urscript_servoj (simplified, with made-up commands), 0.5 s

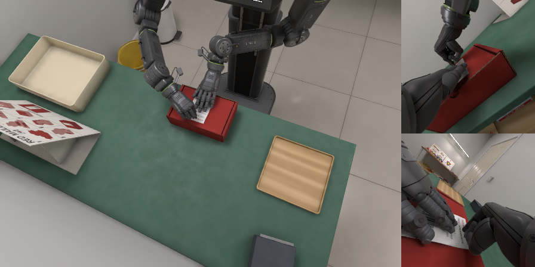R joints 12 34 -35 107 71 -43 -43, 437 -48 81, 17 38 -91, 37 83 42, 0, tips 17 37 68, 14 43 105, 5 37 62, -9 34 56, -19 33 50. L joints -16 -1 -52 113 -50 -71 51, 322 -48 39, 20 1 -98, -98 -2 -20, 29, tips 47 -87 63, 22 -124 77, 3 -133 80, -15 -125 78, -34 -103 72. Torso joints 792. Base. Camera 734 192 869, -29 -22 -93, -40 91 -9
right: servoj([0.2011, 0.5980, -0.6168, 1.8697, 1.2457, -0.7478, -0.7448])
right: rq_move(255)
right: set_thumb([0.017, 0.037, 0.068])
right: set_index([0.014, 0.043, 0.105])
right: set_middle([0.005, 0.037, 0.062])
right: set_ring([-0.009, 0.034, 0.056])
right: set_little([-0.019, 0.033, 0.050])
left: servoj([-0.2773, -0.0181, -0.9119, 1.9715, -0.8745, -1.2437, 0.8861])
left: rq_move(165)
left: set_thumb([0.047, -0.087, 0.063])
left: set_index([0.022, -0.124, 0.077])
left: set_middle([0.003, -0.133, 0.080])
left: set_ring([-0.015, -0.125, 0.078])
left: set_little([-0.034, -0.103, 0.072])
set_torso([0.792])
set_base([0.000, 0.000, 0.0000])

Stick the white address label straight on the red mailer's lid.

right: servoj([0.2028, 0.5931, -0.6223, 1.8579, 1.2416, -0.7492, -0.7486])
right: set_thumb([0.018, 0.037, 0.068])
right: set_index([0.014, 0.046, 0.105])
right: set_middle([0.005, 0.036, 0.062])
right: set_ring([-0.008, 0.034, 0.056])
left: servoj([-0.3911, 0.0182, -0.9761, 2.0070, -0.9692, -1.2434, 0.9496])
left: rq_move(211)
left: set_thumb([0.047, -0.088, 0.063])
left: set_index([0.023, -0.117, 0.084])
left: set_middle([0.004, -0.126, 0.089])
left: set_ring([-0.015, -0.119, 0.085])
left: set_little([-0.034, -0.103, 0.071])
set_torso([0.791])
